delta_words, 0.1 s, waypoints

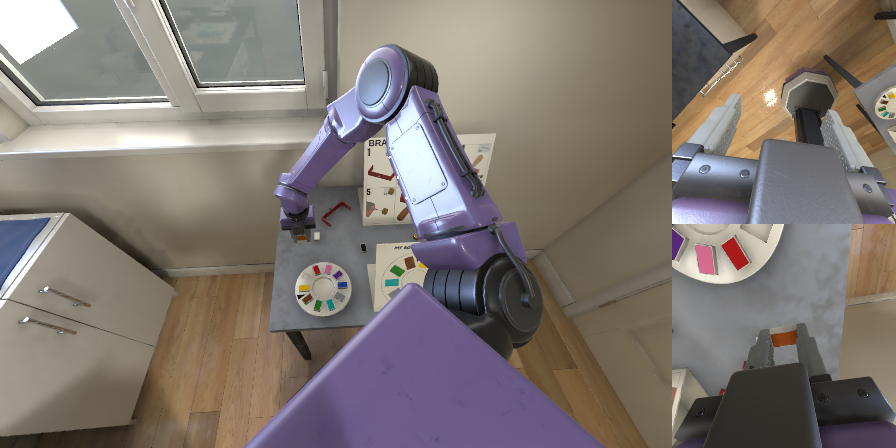R -106 651 424, -1 100 0, -100 -1 -9, 29. L -510 299 31, 0 100 0, 74 0 67, 94. Base. Head -42 54. Camera 736, 0 81 59, 100 0 0

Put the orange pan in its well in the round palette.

R right 8 near 18 cw 8 close 4 L down 1 B500500501 E500500
